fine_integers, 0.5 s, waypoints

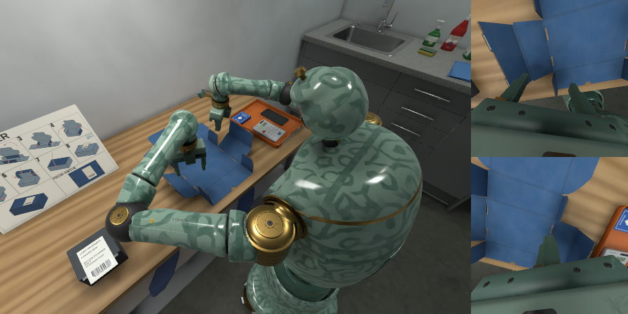R 576 -43 944, 11 5 -99, 48 -88 1, 0. L 479 182 943, 3 3 -100, -46 -89 -4, 80. Base. Camera 30 428 1551, 46 -49 -74, -72 -69 1
57600,-4317,94354,-30177,-7732,-1786,0,47885,18221,94296,-30175,7335,-273,8018,0,0,0

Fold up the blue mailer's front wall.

61574,11,88995,-26109,-16253,-3783,0,43551,10334,90660,-27174,14846,-510,8018,12,0,-1
